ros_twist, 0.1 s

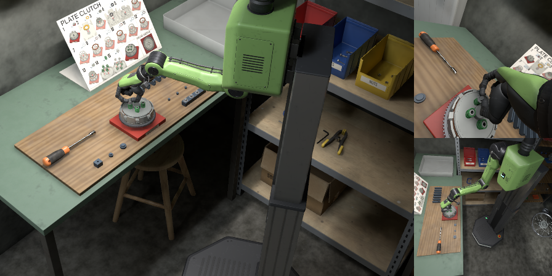R 504 -216 965, 0 0 -100, 98 -18 0, 0, tips 12 37 107, 25 53 108, 7 44 70, -10 41 61. Base. Camera -66 1304 2317, 13 -71 -69, -98 -21 4

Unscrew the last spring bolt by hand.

twist: {linear: {x: 0.000, y: 0.000, z: 0.000}, angular: {x: 0.00, y: 0.00, z: 0.00}}
gripper: {position: 0.000}
thumb: {thumb_x: -0.014, thumb_y: -0.013, thumb_z: 0.000}
index: {index_x: 0.014, index_y: 0.014, index_z: -0.001}
middle: {middle_x: 0.000, middle_y: 0.000, middle_z: 0.000}
ring: {ring_x: 0.000, ring_y: 0.000, ring_z: 0.000}
cmd_vel: {linear: {x: 0.000, y: 0.000}, angular: {z: 0.00}}
